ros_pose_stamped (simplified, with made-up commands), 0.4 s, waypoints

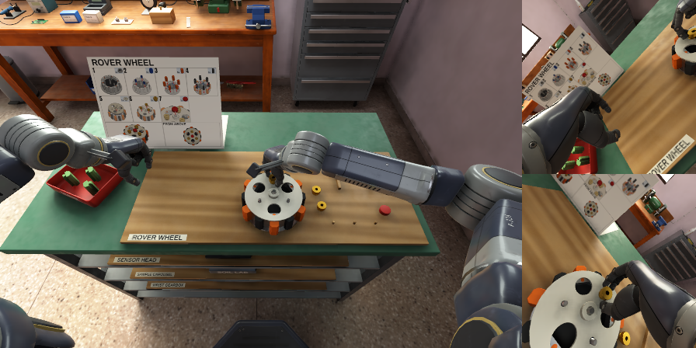R 518 -36 94, -1 -1 -100, 93 36 -1, 26, tips 13 26 124, 24 66 125, 7 68 125, -10 42 56, -22 42 51. L 474 295 174, 0 0 -100, -96 26 0, 23, tips 15 -20 125, 15 -73 126, 6 -44 74, -10 -40 66, -21 -39 60. Base. Head 0 52. Camera 108 1 638, 61 0 -79, 0 -100 0
right_pose: {position: {x: 0.5184, y: -0.0361, z: 0.0944}, orientation: {x: -0.566, y: -0.824, z: 0.007, w: 0.000}}
right_gripper: {position: 0.0262}
right_thumb: {thumb_x: 0.0134, thumb_y: 0.0256, thumb_z: 0.1245}
right_index: {index_x: 0.0245, index_y: 0.0658, index_z: 0.1253}
right_middle: {middle_x: 0.0066, middle_y: 0.0679, middle_z: 0.1252}
right_ring: {ring_x: -0.0104, ring_y: 0.0423, ring_z: 0.0561}
right_little: {little_x: -0.0220, little_y: 0.0416, little_z: 0.0513}
left_pose: {position: {x: 0.4740, y: 0.2949, z: 0.1739}, orientation: {x: -0.607, y: 0.795, z: 0.001, w: 0.001}}
left_gripper: {position: 0.0235}
left_thumb: {thumb_x: 0.0147, thumb_y: -0.0200, thumb_z: 0.1246}
left_index: {index_x: 0.0149, index_y: -0.0734, index_z: 0.1257}
left_middle: {middle_x: 0.0065, middle_y: -0.0436, middle_z: 0.0738}
left_ring: {ring_x: -0.0095, ring_y: -0.0401, ring_z: 0.0661}
left_little: {little_x: -0.0211, little_y: -0.0389, little_z: 0.0599}
base: {forward: 0.0000, left: 0.0000, turn_left: 0.000}
head: {pan: 0.002, tilt: 0.907}

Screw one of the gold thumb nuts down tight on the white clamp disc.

right_pose: {position: {x: 0.5182, y: -0.0355, z: 0.0950}, orientation: {x: -0.265, y: -0.964, z: 0.002, w: 0.004}}
right_gripper: {position: 0.0223}
right_thumb: {thumb_x: 0.0147, thumb_y: 0.0311, thumb_z: 0.1245}
right_index: {index_x: 0.0234, index_y: 0.0636, index_z: 0.1253}
right_middle: {middle_x: 0.0067, middle_y: 0.0640, middle_z: 0.1252}
right_ring: {ring_x: -0.0104, ring_y: 0.0399, ring_z: 0.0666}
right_little: {little_x: -0.0215, little_y: 0.0387, little_z: 0.0598}
left_pose: {position: {x: 0.4742, y: 0.2952, z: 0.1737}, orientation: {x: -0.607, y: 0.795, z: 0.001, w: 0.002}}
left_gripper: {position: 0.0232}
left_thumb: {thumb_x: 0.0149, thumb_y: -0.0201, thumb_z: 0.1246}
left_index: {index_x: 0.0145, index_y: -0.0732, index_z: 0.1258}
left_middle: {middle_x: 0.0064, middle_y: -0.0429, middle_z: 0.0737}
left_ring: {ring_x: -0.0096, ring_y: -0.0401, ring_z: 0.0657}
left_little: {little_x: -0.0206, little_y: -0.0389, little_z: 0.0600}
base: {forward: 0.0001, left: 0.0002, turn_left: 0.001}
head: {pan: 0.018, tilt: 0.901}
